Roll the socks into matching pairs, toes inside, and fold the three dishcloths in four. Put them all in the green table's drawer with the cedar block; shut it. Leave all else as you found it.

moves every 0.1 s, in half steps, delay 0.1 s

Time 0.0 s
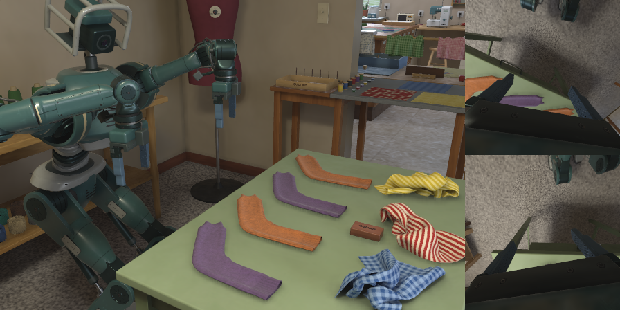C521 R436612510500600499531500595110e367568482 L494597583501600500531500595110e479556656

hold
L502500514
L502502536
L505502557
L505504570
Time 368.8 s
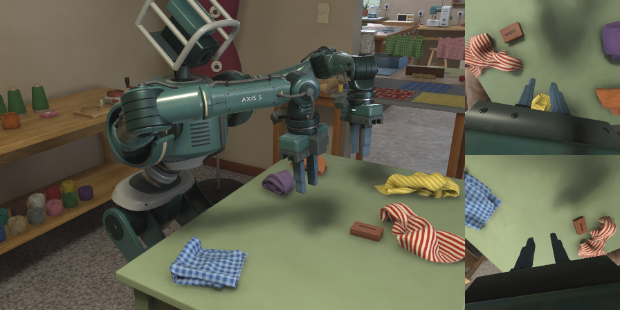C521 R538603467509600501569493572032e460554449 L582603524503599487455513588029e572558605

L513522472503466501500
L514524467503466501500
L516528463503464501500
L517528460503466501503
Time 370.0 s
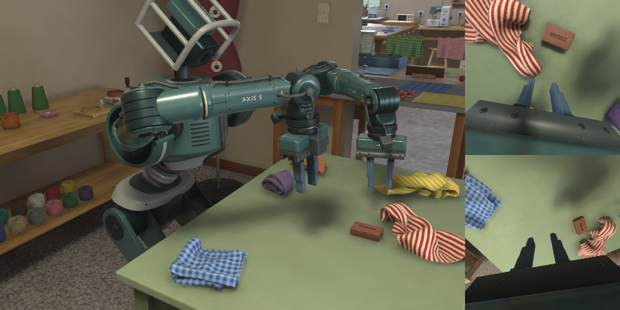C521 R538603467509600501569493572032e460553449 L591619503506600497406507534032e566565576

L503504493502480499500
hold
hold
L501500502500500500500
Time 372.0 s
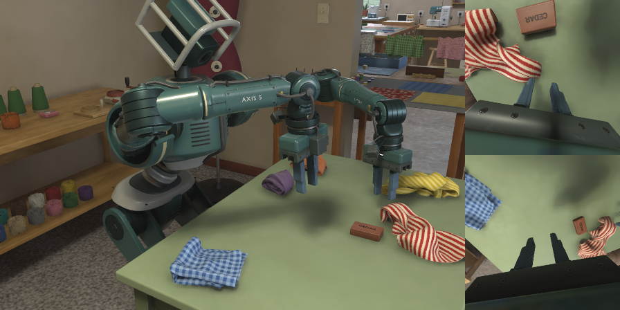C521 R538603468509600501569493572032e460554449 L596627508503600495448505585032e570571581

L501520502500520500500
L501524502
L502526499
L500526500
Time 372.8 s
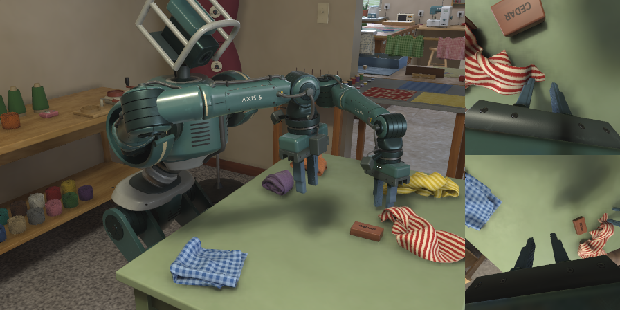C521 R538603468509600501569493572032e460554449 L596636508502600495458505591032e571576582

L500516500
L500510500
L500504500
L500502500
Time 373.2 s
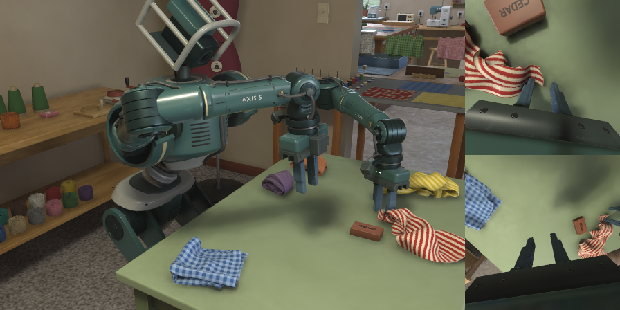C521 R538603467509600501569493572032e460554449 L596638508502600495458505591032e571577581

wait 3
L500502500
L500504500500500500468
hold
L500504500
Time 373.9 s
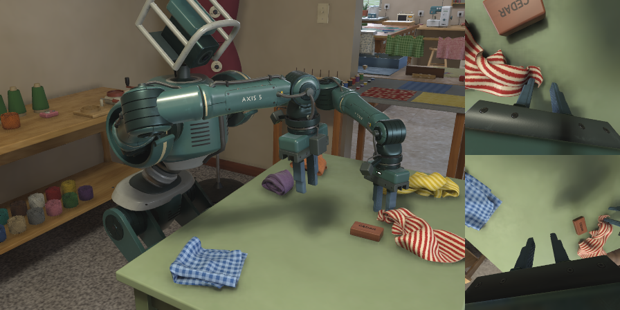C521 R538603468509600501569493572032e460554449 L596639508502600495458506591027e571577581

hold
hold
hold
hold
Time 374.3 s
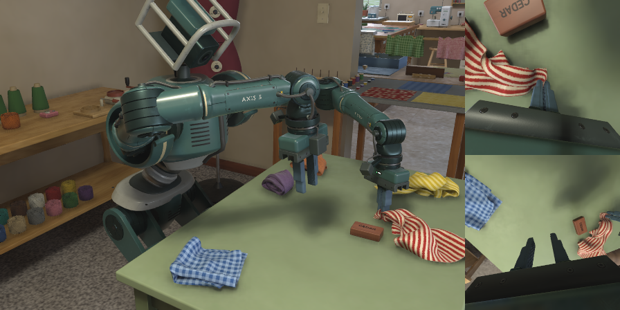C521 R538603468509600501569493572032e460554449 L596639508502600494458506591001e571577581

hold
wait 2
R500500500500490493500 L499486503
R502500499500478486500 L501466504499498498500
R500500500501472483500 L503446505498498497500
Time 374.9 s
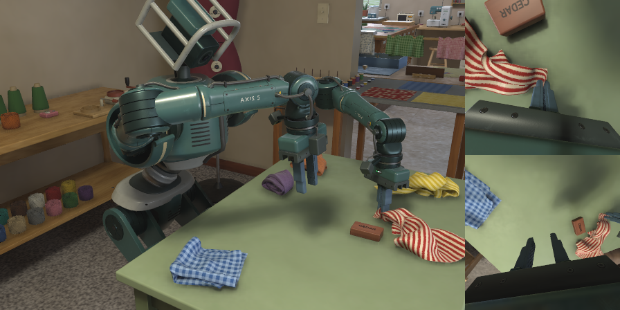C521 R538603467513599502563490577032e458555448 L596636508503600494458506590001e571575582

R500500500501472483504 L503436505498498497500
R499502498500474481500 L503428505497498499500
R499502498500474481505 L501426504497498499500
R498502501501472483500 L501422504496496498500
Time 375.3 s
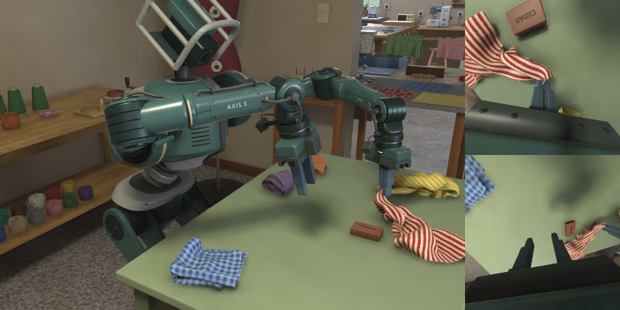C521 R538604467525597506545483588037e452559445 L597621509504600492456509590001e571568585

R498502501501472483500 L501422504498496497500
R497502499501474483500 L498416504495494496500
R497502499501474483504 L494412502494492494500
R497502499500474481500e470516491 L491404501494490494500e482450509
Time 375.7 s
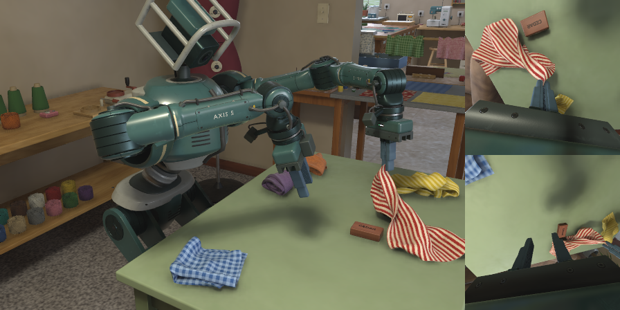C521 R538604467535593513524478595041e446563442 L596603510508599489453514587001e569560587

R496502501500474481500 L488400501492492496500e480448506
R494500499501474483500 L487396502492492496500
R496502501501474483503 L486396504492490496500
R496502501501474483500 L483400504493490493500
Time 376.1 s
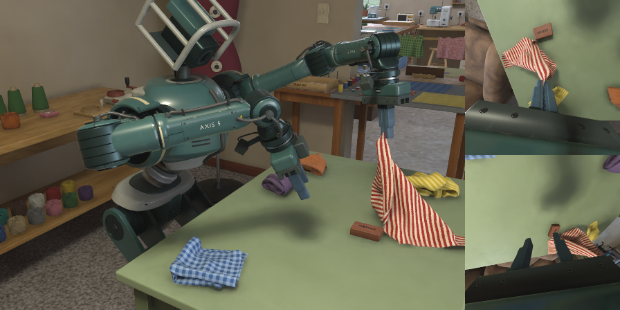C521 R537604467544588521502476597044e440567441 L593582511512598484448520583001e565550588

R496502501501474483500 L482406505493490493500
R494500499501474483500 L479418504494490494500
R496502501501472483504 L481428503492490496500
R496502501501472483500 L478440503494494494500
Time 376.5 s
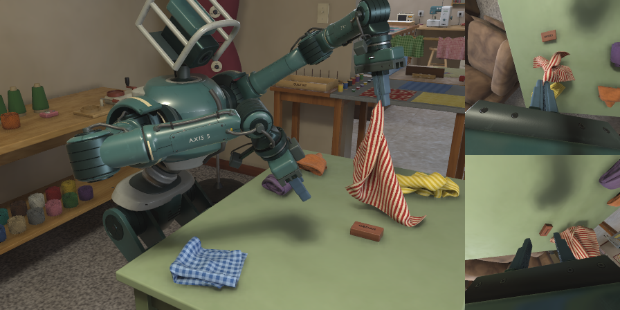C521 R536605468549582531479476595048e435572440 L589564512518596480443526578001e560542588

R496500501500474481500 L473448503495496496500
R494500499500474481500 L466454503498496497500
R493502500501474483504 L461454499498496497500
R496502501501474483500 L456456498496496498500
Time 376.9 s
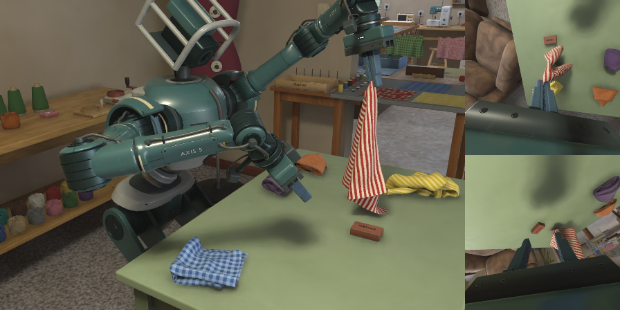C521 R535605468552575542458479589052e432577439 L582554512521595478442530576001e556537589

R496500501501474483500e493506500 L454458499496496498500
R496500501501474483500 L454462499496496498500
R494500502500474481504 L453464498
R494500502500472481500 L455466496498498497500
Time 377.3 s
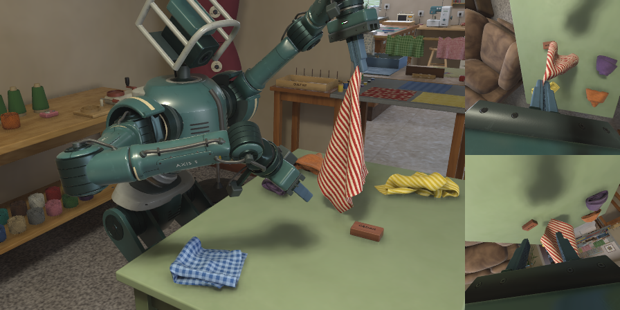C521 R534605468552568552439486578056e430579439 L572545512523594476440533573001e551532589

R497500502499472484500 L459472496498496497500
R498500504499474484500 L465476497496496498500
R498500504501474483503 L471480495496496498500
R497498502501474483500 L479486497498496497500
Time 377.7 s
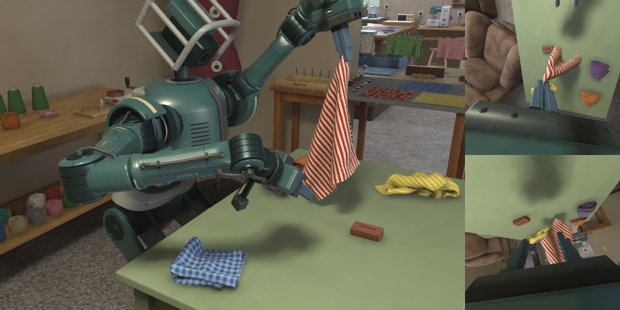C521 R533605469548561563424494565059e432582439 L565540511526593475439536571001e548529588

R497498502501474483500 L486492497498496497500
R498500501499484488500 L494496499
hold
hold
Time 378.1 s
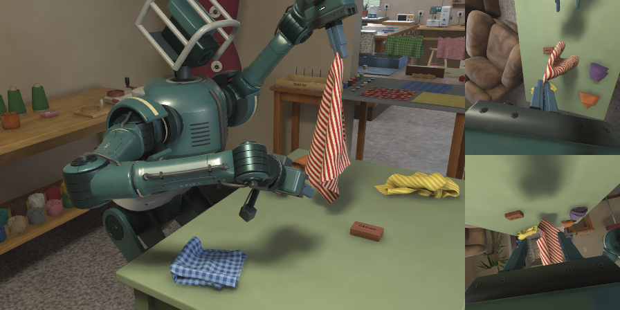C521 R532605469545557569416500555059e433584439 L563539511527593475439537570001e547528588

R500500500
hold
hold
hold
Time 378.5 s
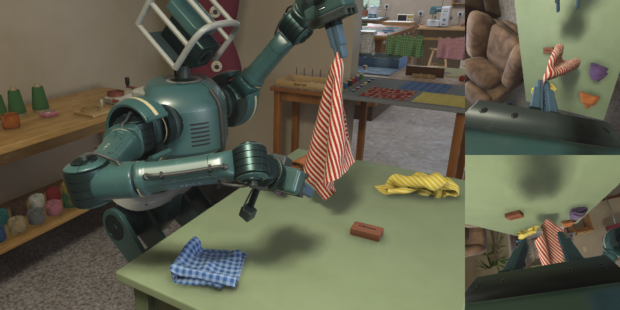C521 R532605469545557569416500555059e433584439 L563539511527593475439537570001e547528588

hold
hold
hold
hold
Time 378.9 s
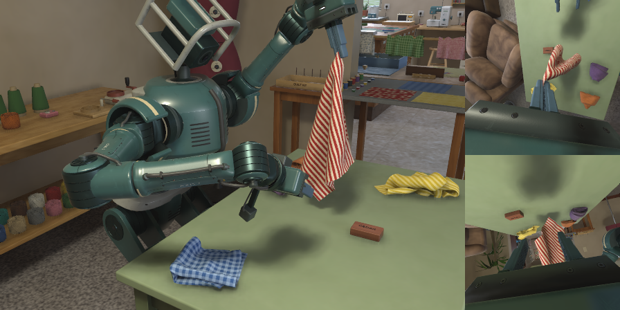C521 R532605469545557569416500555059e433584439 L563539511527593475439537570001e547528588

hold
hold
hold
hold
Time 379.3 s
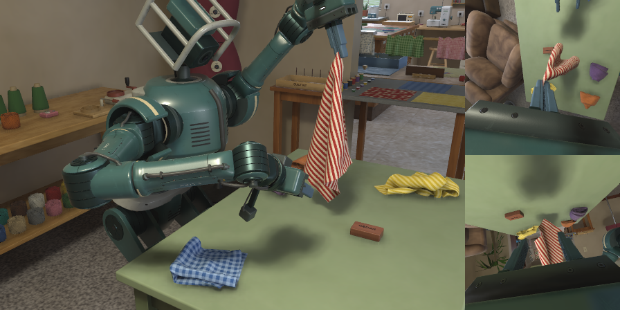C521 R532605469545557568416500555059e433584439 L563539511527593475439537570001e547528588

hold
hold
hold
hold
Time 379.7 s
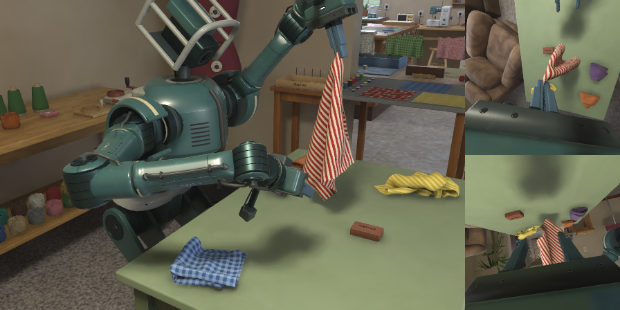C521 R532605469545557568416500555059e433584439 L563539511527593475439537570001e547528588

hold
hold
hold
hold
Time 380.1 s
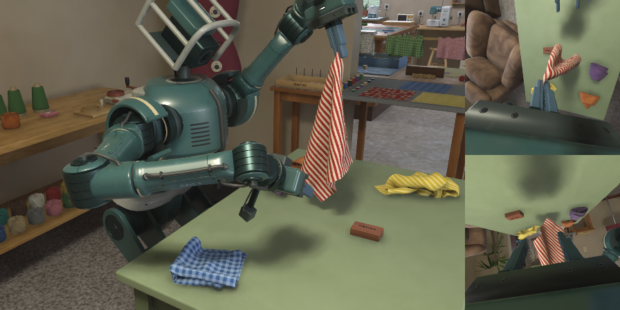C521 R532605469545557568416500555059e433584439 L563539511527593475439537570001e547528588

hold
hold
hold
hold
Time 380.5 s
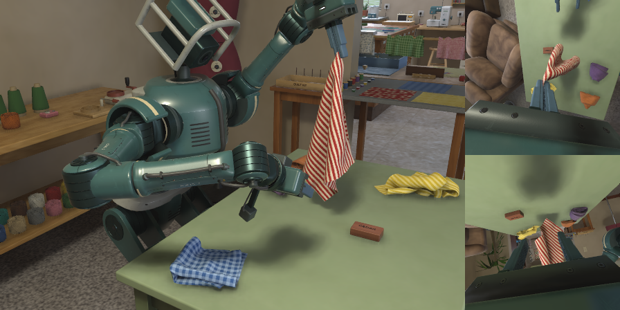C521 R532605469545557568416500555059e433584439 L563539511527593475439537570001e547528588

hold
hold
hold
hold
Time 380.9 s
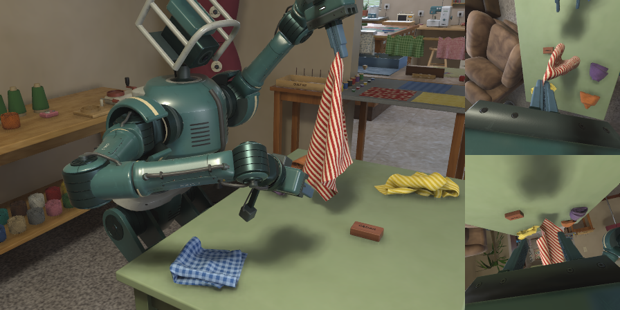C521 R532605469545557568416500555059e433584439 L563539511527593475439537570001e547528588

hold
hold
hold
hold
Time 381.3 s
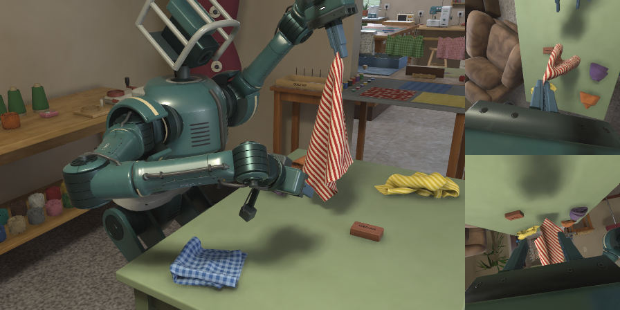C521 R532605469545557568416500555059e433584439 L563539511527593475439537570001e547528588

hold
hold
hold
hold
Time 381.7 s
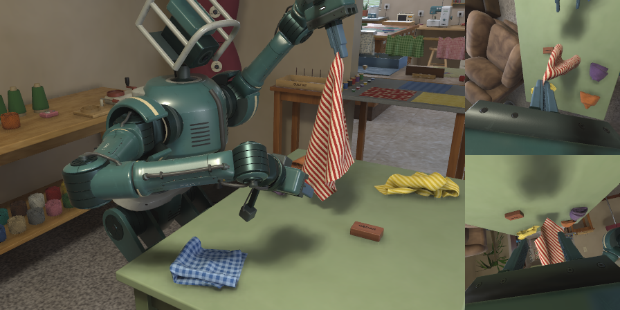C521 R532605469545557568416500555059e433584439 L563539511527593475439537570001e547528588

hold
hold
hold
hold
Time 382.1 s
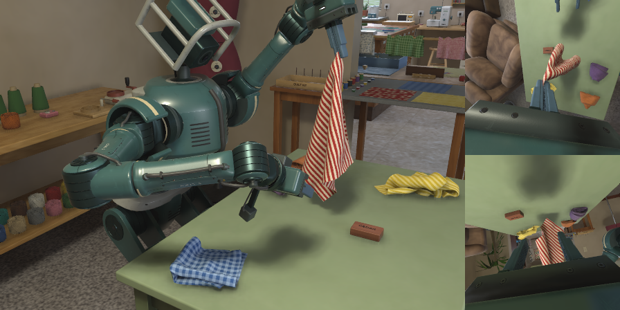C521 R532605469545557568416500555059e433584439 L563539511527593475439537570001e547528588

hold
hold
hold
hold
L500500500495488503500
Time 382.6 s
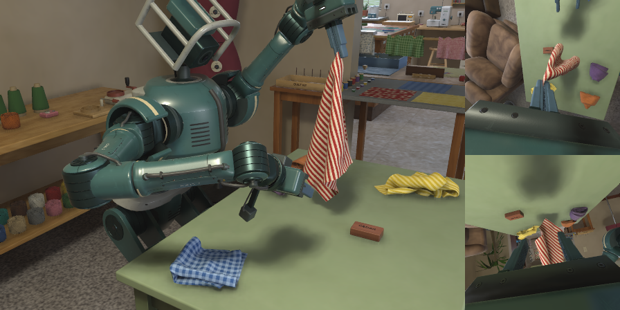C521 R532605469545557568416500555059e433584439 L563539511527593475439537570001e547528588

L500500500493474507500e494492506
L500500500489464509500
L500498500488460510500
L501500502486454512500
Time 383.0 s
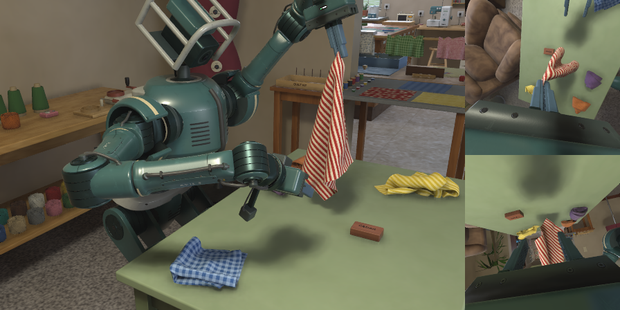C521 R532605469545557569416500555059e433583439 L563539511527593474422537551001e546527589

L501500502486448514500
L500500500484442515500
L499500498482438517500
L500500500481432518500
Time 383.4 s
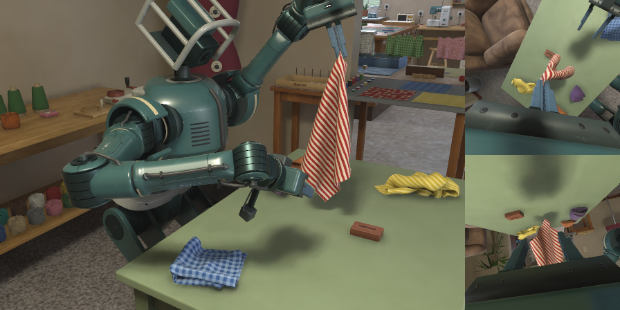C521 R532605469545557569416500555059e433583439 L563539511528593474406531511001e545526590

L500500500479428519500
L500500500478426522500
L500500500478422522500
L500498500477420523500
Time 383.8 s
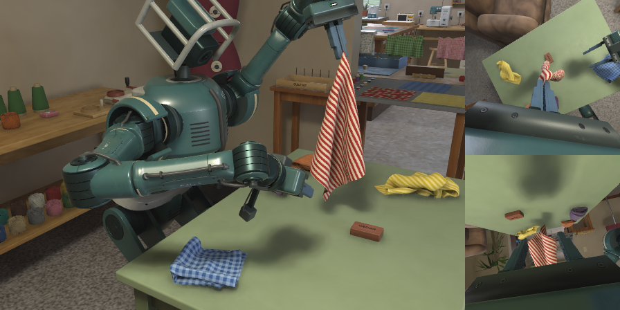C521 R532605469545557568416500555059e433583439 L563539511527593475411514456001e544525590

L500500500476420521500e486488504
L500500500477418523500
L500500500478420522500
L500500500478420522500
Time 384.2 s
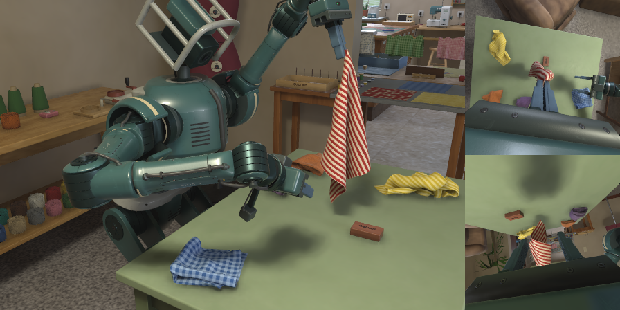C521 R532605469545557568416500555059e433584439 L563539511527593475450491414001e541523591

L500500500477422520500
L498500501477424520500
L500500500479428519500
L500500500480432520500
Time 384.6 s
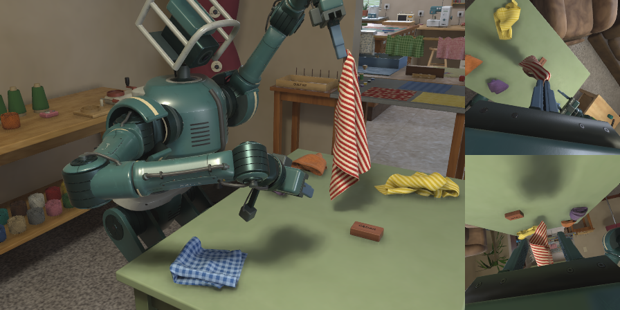C521 R532605469545557568416500555059e433584439 L563539511528593474504472404001e539522591

L500500500482434519500
L500498500482438517500
L500498500486444514500
L500500500486450514500e487492502
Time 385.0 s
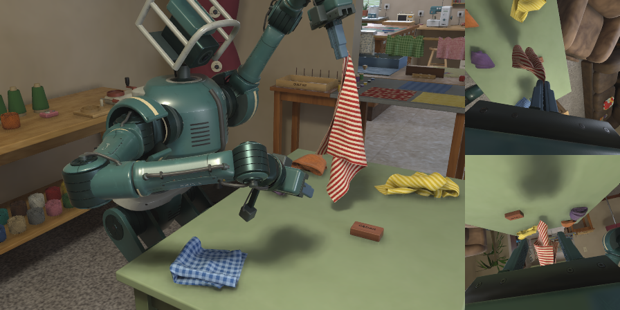C521 R532605469545557568416500555059e433584439 L563539511527593475548464420001e538521591

L500502500486456512500
L500500500489462509500
L500500500491468508500
L500500500494482506500
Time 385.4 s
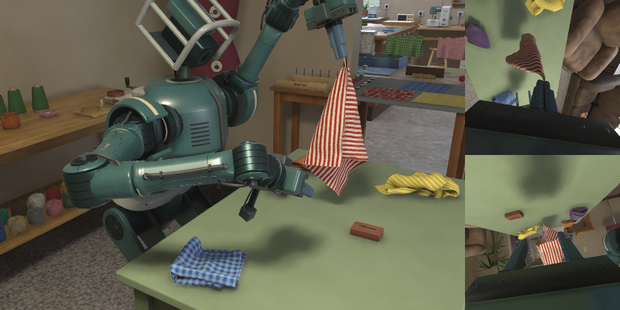C521 R532605469545557569416500555059e433584439 L563539511527593474571463441001e536520592

hold
hold
hold
hold
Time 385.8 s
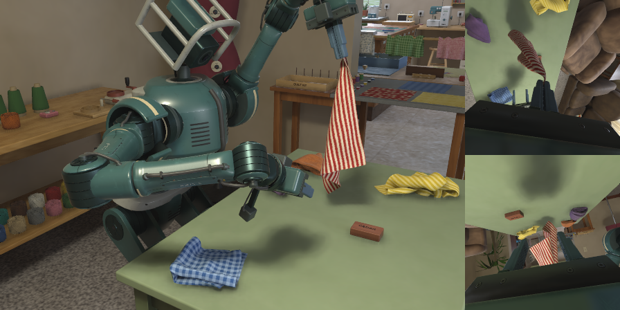C521 R532605469545557568416500555059e433584439 L563539511527593474573463443001e536519592

hold
hold
L500500500500498500500
hold
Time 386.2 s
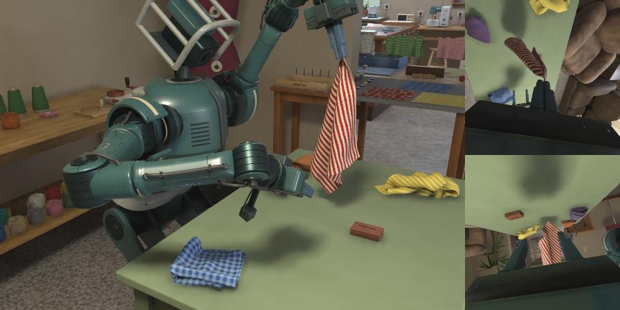C521 R532605469545557568416500555059e433584439 L563539511527593474573463443001e536519592

hold
hold
hold
hold
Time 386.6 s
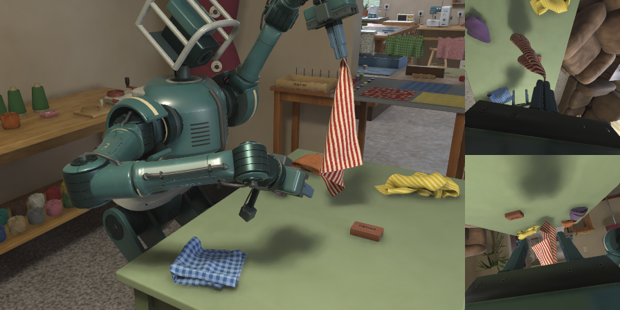C521 R532605469545557568416500555059e433584439 L563539511527593474574463443001e536519592

hold
hold
hold
hold
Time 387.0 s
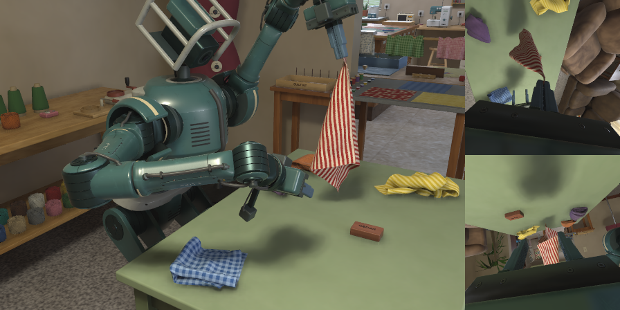C521 R532605469545557568416500555059e433584439 L563539511527593474574463443001e536519592

hold
hold
hold
hold
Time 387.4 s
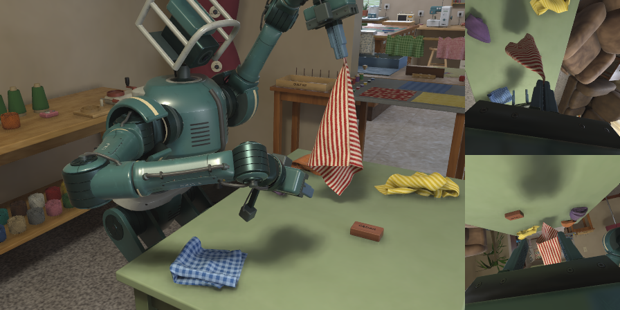C521 R532605469545557568416500555059e433584439 L563539511527593474574463443001e536519592

hold
hold
hold
hold
